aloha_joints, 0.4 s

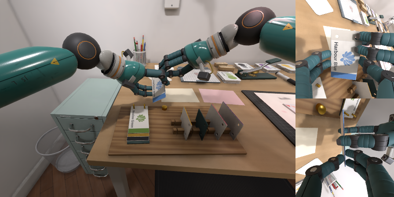R joints 49 38 -30 88 -102 54 104, 579 -63 120, 34 73 -59, -40 68 61, 0, tips 0 -9 145, 12 8 147, -12 8 146. L joints 49 27 -38 89 -121 47 -60, 556 -39 82, 39 -72 -58, -35 -69 63, 54, tips 0 36 145, 12 -35 146, -12 -36 147. Torso joints 462. Base. Head -1 35. Camera 195 -2 286, 82 -1 -57, -2 -100 0
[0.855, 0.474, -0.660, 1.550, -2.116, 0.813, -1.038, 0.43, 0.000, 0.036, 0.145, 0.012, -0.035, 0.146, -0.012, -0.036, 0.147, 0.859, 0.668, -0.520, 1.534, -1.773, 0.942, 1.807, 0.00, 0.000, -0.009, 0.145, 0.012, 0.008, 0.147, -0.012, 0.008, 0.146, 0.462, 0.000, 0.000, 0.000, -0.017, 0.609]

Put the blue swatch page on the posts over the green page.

[0.855, 0.474, -0.660, 1.551, -2.115, 0.813, -1.039, 0.31, 0.000, 0.031, 0.145, 0.012, -0.031, 0.146, -0.012, -0.032, 0.146, 0.859, 0.668, -0.520, 1.533, -1.773, 0.941, 1.806, 0.09, 0.000, -0.014, 0.145, 0.012, 0.014, 0.147, -0.012, 0.014, 0.146, 0.462, 0.000, 0.000, 0.000, -0.018, 0.609]
